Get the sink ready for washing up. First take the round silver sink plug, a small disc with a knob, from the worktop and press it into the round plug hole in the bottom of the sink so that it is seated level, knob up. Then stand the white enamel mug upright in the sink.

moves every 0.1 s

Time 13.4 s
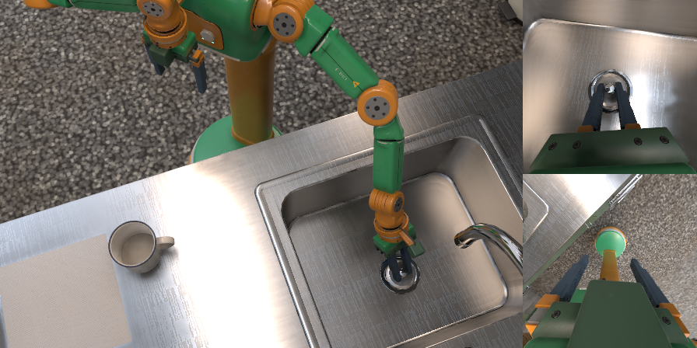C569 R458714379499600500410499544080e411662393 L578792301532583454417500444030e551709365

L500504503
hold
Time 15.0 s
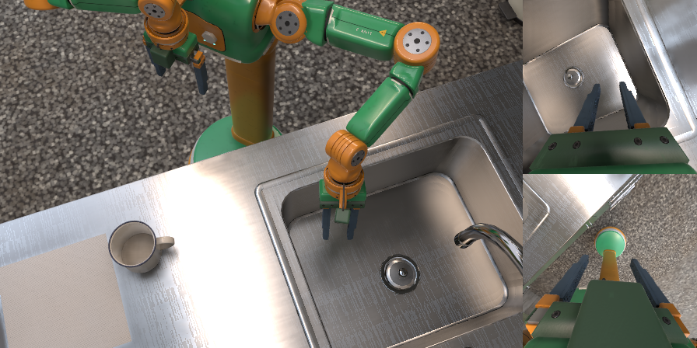C569 R458714378499600500410499544080e411662393 L536750312506592462400507500036e560682375

L447478508503518502500
L446479508502518502500
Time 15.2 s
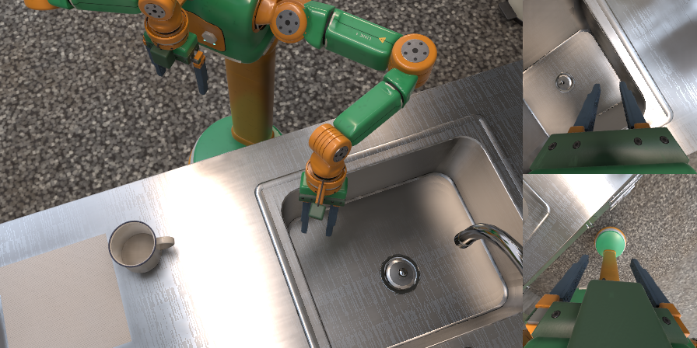C569 R458714378499600500410499543080e411662393 L522744314499594465402505517036e559686371

L446481507501518502500
L444482506501518502500e473528468
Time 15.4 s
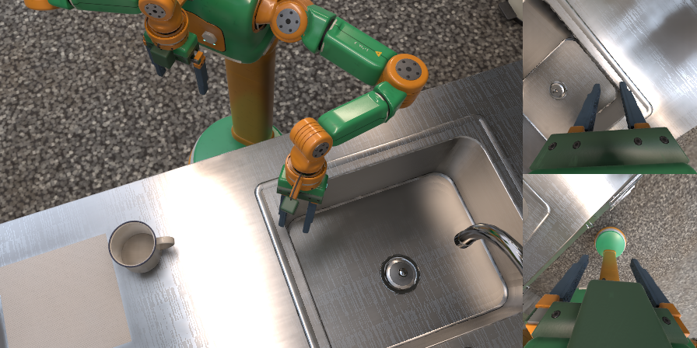C569 R458714378499600500410499543080e411662393 L511740315493594467404503529036e555693365

L443483506500518502500
L444485505499518501500
